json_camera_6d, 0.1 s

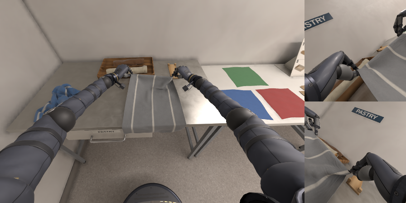R 156 -189 836, -41 -1 91, -38 -91 -18, 0, tips 13 48 122, 23 49 125, 4 50 125, -13 47 122, -27 49 109. L -148 -194 823, 35 0 94, -36 93 13, 0, tips 15 -38 126, 17 -51 126, 6 -45 62, -10 -43 56, -22 -42 51. Base. Head -3 49. Camera 1437, 0 -66 -75
{"right": {"position": [0.156, -0.189, 0.836], "rotation": [-0.827, 0.424, -0.369, -0.383, -0.906, -0.181], "gripper": 0.000, "thumb": [0.013, 0.048, 0.122], "index": [0.023, 0.049, 0.125], "middle": [0.004, 0.050, 0.125], "ring": [-0.013, 0.047, 0.122], "little": [-0.027, 0.049, 0.109]}, "left": {"position": [-0.148, -0.194, 0.823], "rotation": [0.868, 0.377, -0.322, -0.355, 0.926, 0.126], "gripper": 0.000, "thumb": [0.015, -0.038, 0.126], "index": [0.017, -0.051, 0.126], "middle": [0.006, -0.045, 0.062], "ring": [-0.010, -0.043, 0.056], "little": [-0.022, -0.042, 0.051]}, "base": [0.000, 0.000, 0.000], "head": [-0.052, 0.851]}

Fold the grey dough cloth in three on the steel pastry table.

{"right": {"position": [0.156, -0.189, 0.836], "rotation": [-0.827, 0.423, -0.369, -0.383, -0.906, -0.181], "gripper": 0.000, "thumb": [0.018, 0.072, 0.110], "index": [0.019, 0.032, 0.118], "middle": [0.005, 0.042, 0.121], "ring": [-0.013, 0.048, 0.122], "little": [-0.027, 0.049, 0.109]}, "left": {"position": [-0.148, -0.194, 0.823], "rotation": [0.869, 0.377, -0.322, -0.355, 0.926, 0.126], "gripper": 0.000, "thumb": [0.019, -0.072, 0.110], "index": [0.023, -0.021, 0.109], "middle": [0.006, -0.045, 0.062], "ring": [-0.010, -0.044, 0.056], "little": [-0.021, -0.042, 0.051]}, "base": [0.000, 0.000, 0.000], "head": [-0.052, 0.851]}
